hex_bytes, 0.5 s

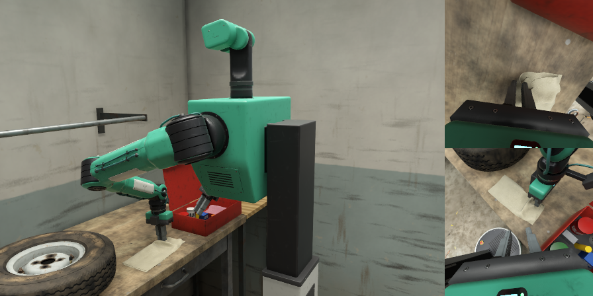R -109 508 1378, -54 81 -23, -40 0 92, 31. L -271 642 1406, 8 100 -4, 91 -9 -40, 12. Base. Camera 656, 0 17 98, 100 2 0

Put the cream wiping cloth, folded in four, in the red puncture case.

800800800800800800B7A7FA83280180F810817F60800800800
